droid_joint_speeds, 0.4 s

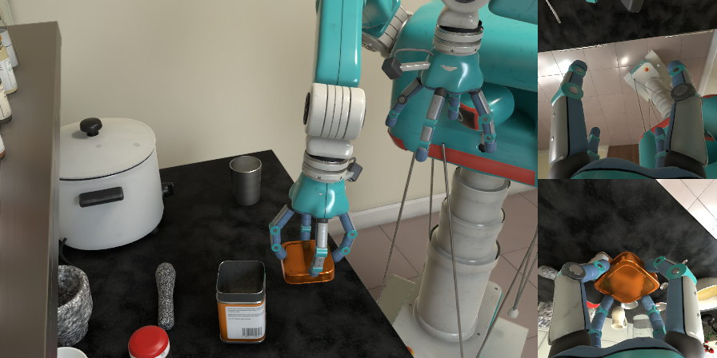R joints 131 23 -145 68 -25 50 173, 607 -127 147, 20 -2 -98, 77 62 15, 65, tips 0 -40 123, 39 0 123, 0 39 123, -39 0 123. L joints 120 27 -72 78 -65 98 -10, 418 -23 289, 0 0 -100, 0 -100 0, 126, tips 0 73 123, 73 0 123, 0 -73 123, -73 0 123. Torso joints 307. Camera 1103 131 644, -70 -46 -55, -55 84 -1

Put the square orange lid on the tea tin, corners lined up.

[-0.19, 0.16, -0.11, -0.26, -0.08, -0.05, -0.05, 0.60, 0.000, 0.000, 0.000, 0.000, 0.000, 0.000, 0.000, 0.000, 0.000, 0.000, 0.000, 0.000, 0.00, 0.00, 0.00, 0.01, 0.00, -0.01, 0.01, 0.00, 0.000, 0.000, 0.000, 0.000, 0.000, 0.000, 0.000, 0.000, 0.000, 0.000, 0.000, 0.000, 0.002]
